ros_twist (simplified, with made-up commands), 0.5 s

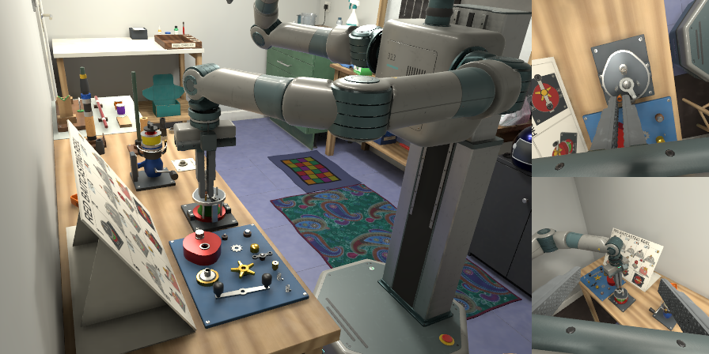R 458 -267 497, 62 66 -42, 65 -73 -20, 128. L 682 13 87, 0 0 -100, -100 10 0, 8. Base. Camera 952 870 575, -40 -80 -45, -91 42 5

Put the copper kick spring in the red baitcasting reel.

right_twist: {linear: {x: 0.000, y: 0.000, z: 0.000}, angular: {x: 0.00, y: 0.00, z: 0.00}}
right_gripper: {position: 0.128}
left_twist: {linear: {x: 0.000, y: 0.000, z: -0.020}, angular: {x: 0.00, y: 0.00, z: 0.00}}
left_gripper: {position: 0.007}
cmd_vel: {linear: {x: 0.000, y: 0.000}, angular: {z: 0.000}}
